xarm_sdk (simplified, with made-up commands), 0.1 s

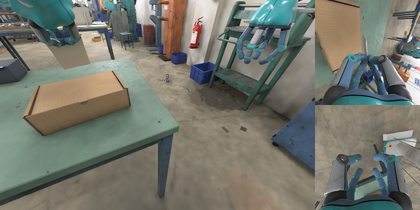R 513 -278 155, 0 -1 -100, -59 80 0, 39, tips 0 -26 123, 27 0 123, 0 26 123, -26 0 123. L 472 219 212, 61 37 -70, 6 86 50, 0, tips 0 6 123, 8 0 121, 0 -7 122, -7 0 122. Base. Head 0 40. Camera 163 0 268, 77 0 -64, 0 -100 0
right.set_servo_cartesian([512.9, -278.2, 155.3, -179.7, -0.4, -143.6])
right.set_gripper_position(265)
right.move_thumb(0.0, -26.4, 122.9)
right.move_index(26.7, 0.0, 123.2)
right.move_middle(0.0, 26.4, 123.0)
right.move_ring(-26.4, 0.0, 123.4)
left.set_servo_cartesian([471.7, 219.2, 212.3, 144.4, 29.9, 156.2])
left.set_gripper_position(0)
left.move_thumb(0.0, 6.3, 122.5)
left.move_index(8.2, 0.0, 121.1)
left.move_middle(0.0, -7.1, 122.1)
left.move_ring(-6.8, 0.0, 121.9)
base.move(0.0, 0.0, 0.0)
head.move(0.0, 39.9)

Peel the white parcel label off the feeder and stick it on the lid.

right.set_servo_cartesian([513.6, -274.2, 156.0, -179.8, -0.4, -143.6])
right.set_gripper_position(263)
right.move_index(26.8, 0.0, 123.2)
right.move_middle(0.0, 26.5, 123.0)
right.move_ring(-26.6, 0.0, 123.3)
left.set_servo_cartesian([477.5, 209.0, 212.9, 144.4, 29.9, 154.8])
left.move_thumb(0.0, -0.1, 119.1)
left.move_index(1.8, 0.0, 117.7)
left.move_middle(0.0, 2.9, 116.1)
left.move_ring(2.5, 0.0, 116.6)
base.move(-0.5, -1.6, 1.7)
